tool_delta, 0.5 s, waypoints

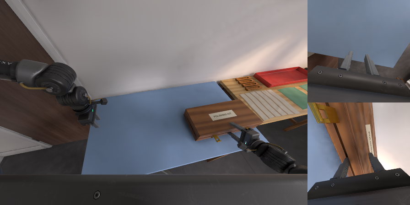R 458 571 253, -17 50 85, -10 -86 49, 58. L -302 495 259, 0 100 0, 20 0 -98, 36. Base. Head 0 52. Camera 647, 0 78 62, 100 0 0

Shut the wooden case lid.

R500500492500500500499 L499500501500500499500 B500500500 E500500
